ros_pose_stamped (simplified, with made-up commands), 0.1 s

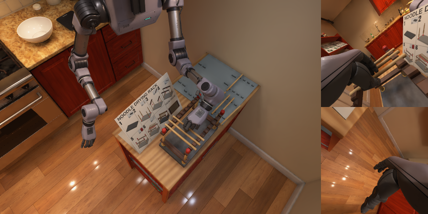R 299 -495 46, -40 -46 -79, 91 -8 -41, 96, tips 15 -12 123, 26 105 124, 5 106 125, -16 106 122, -40 102 103. L 606 15 222, 12 -32 -94, -27 90 -34, 16, tips 15 -32 124, 22 -63 125, 5 -63 126, -12 -43 56, -28 -40 50. Base. Camera 933 -335 1204, -44 25 -86, 48 88 0
right_pose: {position: {x: 0.2994, y: -0.4946, z: 0.0456}, orientation: {x: 0.662, y: 0.676, z: -0.322, w: 0.021}}
right_gripper: {position: 0.0960}
right_thumb: {thumb_x: 0.0150, thumb_y: -0.0121, thumb_z: 0.1231}
right_index: {index_x: 0.0259, index_y: 0.1054, index_z: 0.1244}
right_middle: {middle_x: 0.0050, middle_y: 0.1063, middle_z: 0.1253}
right_ring: {ring_x: -0.0161, ring_y: 0.1062, ring_z: 0.1217}
right_little: {little_x: -0.0397, little_y: 0.1020, little_z: 0.1032}
left_pose: {position: {x: 0.6058, y: 0.0155, z: 0.2223}, orientation: {x: -0.147, y: 0.974, z: -0.168, w: 0.037}}
left_gripper: {position: 0.0158}
left_thumb: {thumb_x: 0.0152, thumb_y: -0.0323, thumb_z: 0.1242}
left_index: {index_x: 0.0219, index_y: -0.0632, index_z: 0.1253}
left_middle: {middle_x: 0.0050, middle_y: -0.0628, middle_z: 0.1256}
left_ring: {ring_x: -0.0118, ring_y: -0.0428, ring_z: 0.0561}
left_little: {little_x: -0.0277, little_y: -0.0401, little_z: 0.0505}
base: {forward: 0.0000, left: 0.0000, turn_left: 0.000}

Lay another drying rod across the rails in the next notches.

left_pose: {position: {x: 0.6058, y: 0.0155, z: 0.2233}, orientation: {x: -0.146, y: 0.974, z: -0.167, w: 0.038}}
left_gripper: {position: 0.0167}
left_thumb: {thumb_x: 0.0152, thumb_y: -0.0312, thumb_z: 0.1242}
left_index: {index_x: 0.0216, index_y: -0.0633, index_z: 0.1253}
left_middle: {middle_x: 0.0050, middle_y: -0.0628, middle_z: 0.1255}
left_ring: {ring_x: -0.0118, ring_y: -0.0398, ring_z: 0.0631}
left_little: {little_x: -0.0277, little_y: -0.0391, little_z: 0.0555}
base: {forward: -0.0001, left: -0.0001, turn_left: 0.000}
